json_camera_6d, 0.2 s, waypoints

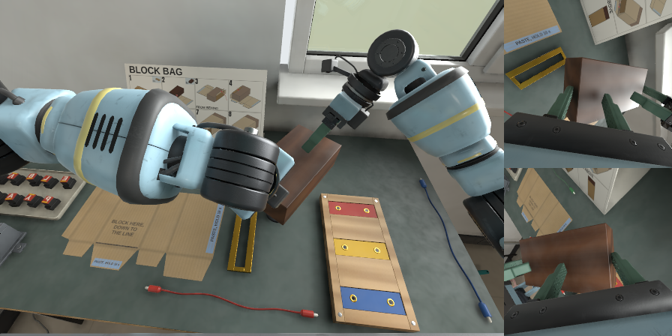R 144 -64 519, -47 62 63, 52 -38 77, 80. L 31 34 436, 21 15 97, 64 -77 -2, 53. Base. Head 0 49. Camera 563, 0 -66 -75
{"right": {"position": [0.144, -0.064, 0.519], "rotation": [-0.715, -0.684, 0.144, 0.517, -0.379, 0.767], "gripper": 0.080}, "left": {"position": [0.031, 0.034, 0.436], "rotation": [-0.740, -0.623, 0.253, 0.639, -0.769, -0.022], "gripper": 0.053}, "base": [0.000, 0.000, 0.000], "head": [-0.001, 0.850]}

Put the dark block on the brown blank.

{"right": {"position": [0.138, -0.060, 0.515], "rotation": [-0.722, -0.679, 0.135, 0.493, -0.367, 0.789], "gripper": 0.078}, "left": {"position": [0.035, 0.028, 0.438], "rotation": [-0.744, -0.620, 0.251, 0.628, -0.776, -0.054], "gripper": 0.050}, "base": [0.000, 0.008, 0.007], "head": [-0.001, 0.850]}
